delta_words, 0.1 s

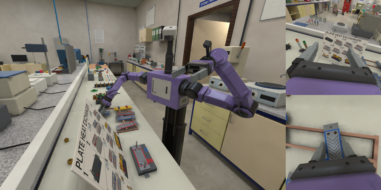R -368 532 1030, -48 80 -36, -61 0 79, 51. L 164 94 510, -83 31 -47, -49 4 87, 94. Base. Camera 1505, 1 33 94, 100 -2 0

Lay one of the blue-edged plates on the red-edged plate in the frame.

R right 11 up 43 near 9 ccw 2 close 10 L away 1 B500500500
